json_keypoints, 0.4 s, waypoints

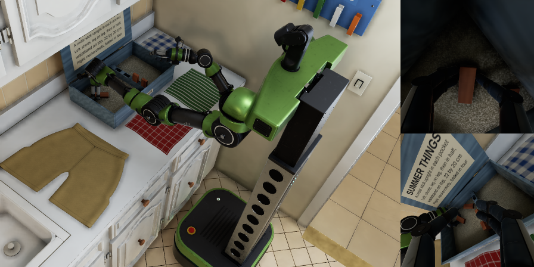R 658 -60 223, 86 16 -48, -22 -74 -64, 32, tips 0 -25 146, 12 24 147, -12 24 146. L 813 179 26, 3 4 -100, 70 -71 -1, 32, tips 0 25 145, 12 -24 147, -12 -25 146. Base. Camera -259 1169 1539, 28 -58 -77, -79 -59 15
{"right": {"points": [554.7, -80.0, 280.3, 663.9, -41.4, 239.6, 652.7, -79.4, 206.4], "thumb": [0.0, -25.1, 145.6], "index": [11.5, 23.6, 146.8], "middle": [-11.5, 23.8, 146.4]}, "left": {"points": [810.3, 173.3, 145.8, 831.5, 160.0, 25.6, 795.1, 197.0, 26.3], "thumb": [0.0, 24.6, 145.4], "index": [11.5, -24.0, 146.5], "middle": [-11.5, -24.9, 146.1]}, "base": [0.0, 0.0, 0.000]}

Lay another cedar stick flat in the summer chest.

{"right": {"points": [554.6, -79.9, 280.0, 663.9, -41.2, 239.4, 652.6, -79.5, 206.0], "thumb": [0.0, -25.6, 145.1], "index": [11.5, 22.9, 146.8], "middle": [-11.5, 23.2, 147.2]}, "left": {"points": [810.2, 173.3, 145.8, 824.3, 167.3, 25.7, 802.3, 189.7, 26.1], "thumb": [0.0, 12.4, 142.5], "index": [11.5, -14.8, 144.5], "middle": [-11.5, -15.7, 145.1]}}
